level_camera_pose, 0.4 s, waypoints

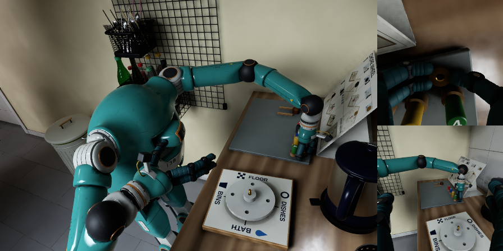R -74 424 468, 62 7 78, 78 -4 -62, 126, tips 0 -75 146, 12 74 147, -12 74 147. L 341 766 753, 0 100 0, -67 0 -74, 20, tips 0 21 129, 12 -16 130, -12 -17 130. Base. Camera 777, -9 59 80, 99 15 0
R482606367562507578578496438126t500500500i500500500m500500500 L585691438500600500433500426020t500500500i500500500m500500500 B500500500

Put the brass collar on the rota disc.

L584685438500600500433500425005t500495498i500503499m500505498
